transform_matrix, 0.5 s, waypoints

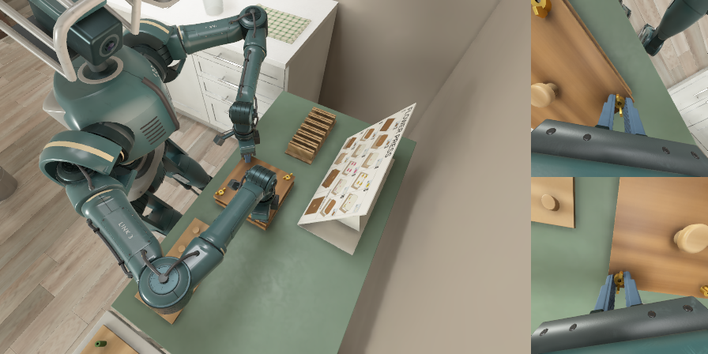R 425 -164 912, 0 0 -100, 3 100 0, 16. L 344 47 913, 0 0 -100, -31 95 0, 16. Base. Camera 478 -495 1680, -7 52 -85, 99 12 -1
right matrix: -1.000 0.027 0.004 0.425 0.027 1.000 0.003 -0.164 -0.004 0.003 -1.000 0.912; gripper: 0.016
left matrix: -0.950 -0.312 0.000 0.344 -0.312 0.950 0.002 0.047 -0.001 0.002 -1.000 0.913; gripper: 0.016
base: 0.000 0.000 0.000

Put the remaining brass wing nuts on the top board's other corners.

right matrix: -0.418 0.908 0.003 0.424 0.908 0.418 0.002 -0.164 0.001 0.003 -1.000 0.912; gripper: 0.011
left matrix: -0.695 0.719 -0.006 0.343 0.719 0.695 -0.003 0.046 0.002 -0.007 -1.000 0.911; gripper: 0.011
